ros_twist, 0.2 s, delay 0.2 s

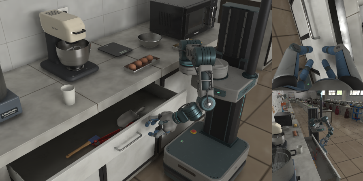R 559 -60 72, 23 -73 -64, -84 -48 25, 48, tips 0 -34 157, 33 0 158, 0 33 157, -33 0 158. Camera 1491 689 1024, -63 -58 -52, -68 74 0

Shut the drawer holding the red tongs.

twist: {linear: {x: 0.000, y: -0.064, z: -0.001}, angular: {x: 0.00, y: 0.00, z: 0.00}}
gripper: {position: 0.048}
thumb: {thumb_x: 0.000, thumb_y: 0.000, thumb_z: 0.000}
index: {index_x: 0.000, index_y: 0.000, index_z: 0.000}
middle: {middle_x: 0.000, middle_y: 0.000, middle_z: 0.000}
ring: {ring_x: 0.000, ring_y: 0.000, ring_z: 0.000}
